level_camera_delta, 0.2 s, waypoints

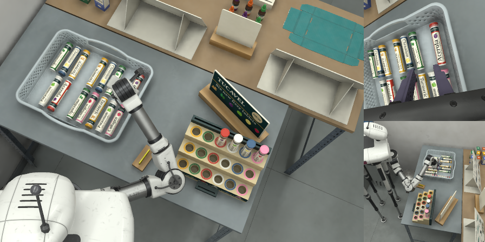R -126 1465 715, -10 88 47, 86 31 -40, 35. Base. Camera 2494, 7 93 37, 100 -7 0

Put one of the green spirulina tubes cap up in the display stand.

R457514539494497503500
